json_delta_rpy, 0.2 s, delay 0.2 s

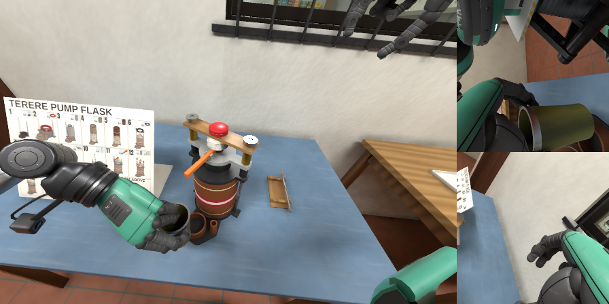R 432 -372 467, 28 20 -94, 77 54 35, 55, tips 15 12 124, 24 81 125, 6 82 125, -10 40 66, -21 39 60. L 361 9 146, 24 -60 -76, 93 36 1, 56, tips 15 -10 124, 24 -81 125, 6 -81 125, -10 -42 56, -22 -42 51. Base. Head -19 27. Camera 191 -30 468, 71 -29 -64, -31 -95 8

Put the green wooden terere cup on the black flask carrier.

{"left": {"position": {"x": 12.1, "y": -13.7, "z": -6.5}, "grip": 0.43}}
